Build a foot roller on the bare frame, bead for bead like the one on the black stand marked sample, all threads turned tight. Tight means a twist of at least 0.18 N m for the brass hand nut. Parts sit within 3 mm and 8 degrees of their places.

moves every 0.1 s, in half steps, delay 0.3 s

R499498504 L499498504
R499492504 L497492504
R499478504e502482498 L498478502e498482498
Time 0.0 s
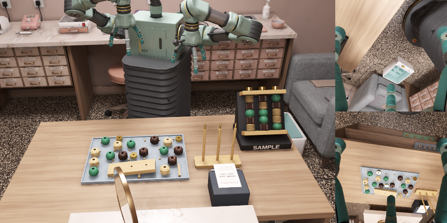C534 R455634585500600500594500465142t500418647i571541647m429541647e396596618 L525649568500600500406500535142t500582647i571459647m429459647e588618577

R497462504e500466498 L498460502e498464498
R497446504e500450500 L499444504e498450500
R497442504e502448500 L499442504e498448500
R499444504e504450501 L499444504e498448500
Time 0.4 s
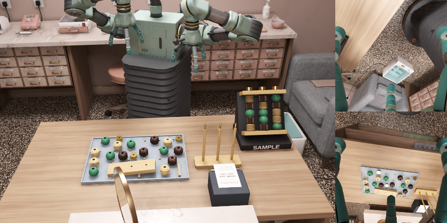C534 R455632585500600501594500465142t500418647i571541647m429541647e397595618 L525647568500600500406500535142t500582647i571459647m429459647e588617577

R500456502e501458496 L497456504e498456498
R500472502e497472494 L497472504e499470496
hold
L500496502
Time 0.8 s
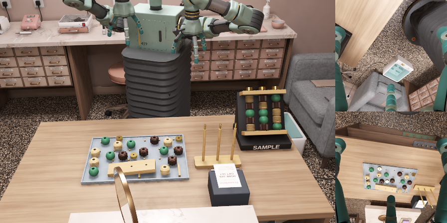C534 R455622586500600500594500465142t500418647i571541647m429541647e397585619 L525636568500600500406500535142t500582647i571459647m429459647e588607578

L500498502
hold
hold
B500500501
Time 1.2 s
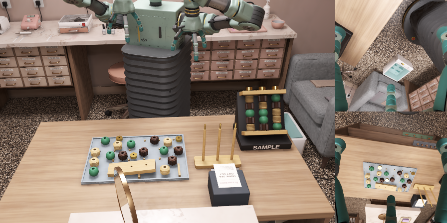C534 R455620585500600500594500465142t500418647i571541647m429541647e396581618 L525634568500600500406500535142t500582647i571459647m429459647e588603577

B502501506
B504502514
B506503524
B509504533
B512506542
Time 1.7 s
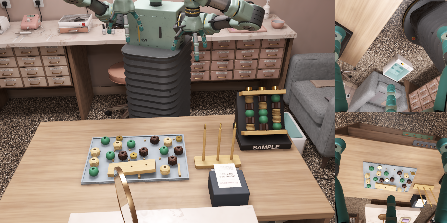C534 R455619585500600500594500466142t500418647i571541647m429541647e397581617 L526634568500600500406500534142t500582647i571459647m429459647e589603578

B514507550
B515508558
R499498504 B517510564
B519511570
